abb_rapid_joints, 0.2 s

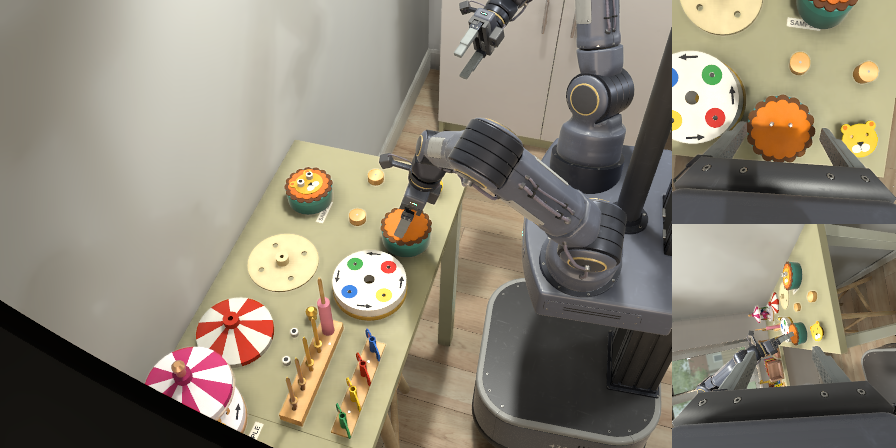R joints 34 14 -16 112 52 83 128, 371 -293 223, 39 85 -34, -14 -31 -94, 80. L joints -3 36 26 118 111 -42 75, 434 75 85, 29 -2 -96, -6 -100 0, 104. Torso joints 446. Camera 210 1127 1336, 23 -61 -76, -96 -25 -8
T_ROB_R: MoveAbsJ [34.3,13.8,-15.8,112.4,51.8,83.5,128.3], vmax, fine, tool0;
T_ROB_R: g_MoveTo 79.6;
T_ROB_L: MoveAbsJ [-2.6,36.3,25.6,118.1,111.2,-41.7,74.7], vmax, fine, tool0;
T_ROB_L: g_MoveTo 104.5;
Set_torso [446.1];

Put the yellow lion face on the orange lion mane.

T_ROB_L: MoveAbsJ [-9.0,37.9,26.9,114.8,114.6,-46.8,80.4], vmax, fine, tool0;
T_ROB_L: g_MoveTo 78.5;
